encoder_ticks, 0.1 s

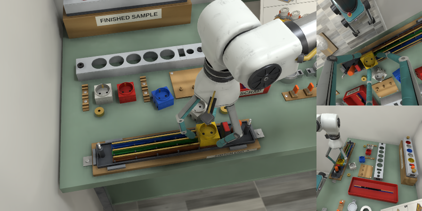R joints 119 36 -105 134 100 -77 69, 448 -55 51, 0 0 -100, 90 43 0, 59, tips 0 -36 199, 30 17 199, -33 19 199. Torso joints 243. Camera 125 138 645, 58 -14 -80, -27 -96 -2
3397,2463,853,3574,3184,1170,2833,59,0,-36,199,30,17,199,-33,19,199,243

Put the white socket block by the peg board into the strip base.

3421,2463,865,3567,3221,1162,2816,59,0,-36,199,31,18,200,-32,18,200,244
